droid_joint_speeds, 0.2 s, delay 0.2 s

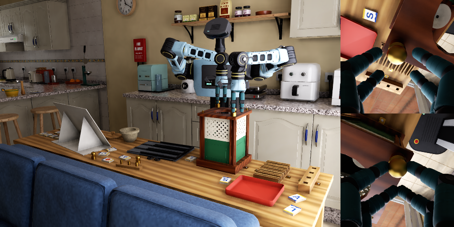R joints 122 3 -103 99 -59 76 78, 342 76 301, 0 -1 -100, -98 -18 0, 20, tips 19 -17 130, 19 19 130, -19 6 126, -19 -5 126. L joints 113 37 -108 83 108 -88 55, 534 193 302, 0 0 -100, -98 -21 0, 39, tips 19 27 131, 19 -27 131, -19 -27 131, -19 27 131. Torso joints 718. Base. Camera 1861 416 556, -90 -38 -20, -38 92 -2

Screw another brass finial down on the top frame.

[0.27, -0.07, -0.31, -0.06, 0.35, -0.17, 1.87, 0.96, 0.000, -0.019, 0.010, 0.005, 0.028, 0.019, 0.000, 0.017, 0.009, 0.000, -0.018, 0.008, 0.11, -0.04, -0.12, 0.11, 0.09, 0.09, 2.19, 0.71, 0.000, -0.023, 0.000, 0.000, 0.019, 0.000, 0.000, 0.019, 0.001, 0.000, -0.019, 0.001, 0.003, 0.000, 0.000, 0.00]
